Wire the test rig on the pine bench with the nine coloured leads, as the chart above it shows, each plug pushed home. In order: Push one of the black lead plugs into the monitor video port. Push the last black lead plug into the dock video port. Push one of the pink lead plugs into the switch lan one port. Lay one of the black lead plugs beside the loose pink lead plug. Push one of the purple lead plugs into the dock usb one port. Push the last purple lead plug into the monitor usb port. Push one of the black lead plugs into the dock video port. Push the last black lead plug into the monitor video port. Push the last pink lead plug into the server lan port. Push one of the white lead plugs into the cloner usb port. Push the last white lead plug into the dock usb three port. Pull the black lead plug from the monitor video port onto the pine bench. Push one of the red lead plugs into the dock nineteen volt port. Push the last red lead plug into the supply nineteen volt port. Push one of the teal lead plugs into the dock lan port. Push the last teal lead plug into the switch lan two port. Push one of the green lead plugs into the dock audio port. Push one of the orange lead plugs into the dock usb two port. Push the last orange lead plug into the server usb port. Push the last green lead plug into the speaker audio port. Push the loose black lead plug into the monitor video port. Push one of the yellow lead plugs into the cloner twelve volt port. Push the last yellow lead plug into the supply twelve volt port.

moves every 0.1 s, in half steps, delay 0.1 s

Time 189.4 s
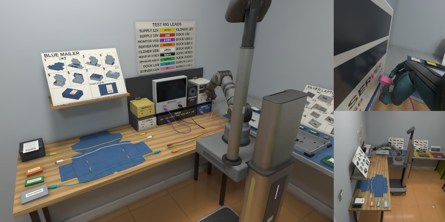C523 R588659669474582551588499547014t514521590i515558592m505537563e585584563

Rm500500499
hold
hold
Rt501502500i500497500
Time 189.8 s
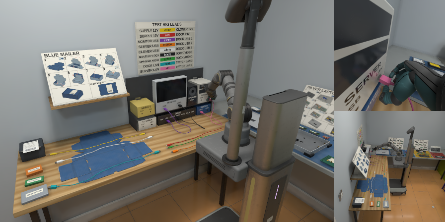C523 R588659669472583549587500550013t514521590i515558591m505537562e586584563

Rt501505500i500495500
hold
Ri500495500
Rt500502500i501495500
Ri501495500
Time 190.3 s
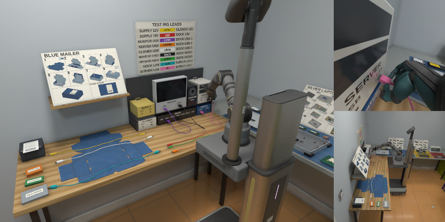C523 R588659669472583549587500550006t515526590i515552592m505537562e586584563

Rt500498500i500499500
Rt500505497i501494496m500500499
Rt501513493i502488492m500500497
Rt502518490i504484489
